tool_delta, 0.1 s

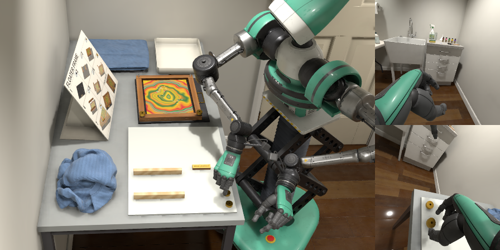R 231 1256 1202, 0 100 0, -42 0 -91, 23, tips 15 21 124, 15 73 125, 6 44 74, -10 40 66, -22 39 59. L 300 1147 953, -67 66 -34, -29 19 94, 23, tips 15 -21 124, 15 -74 126, 6 -43 74, -10 -40 66, -21 -39 60. Base. Camera 1300, 4 63 78, 100 -7 0

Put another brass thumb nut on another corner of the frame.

R499500502500500500501t500500500i500500500m500500500r500500500l501500499 L500500500500500500501t500500500i500500500m500500499l500500499 B500500500
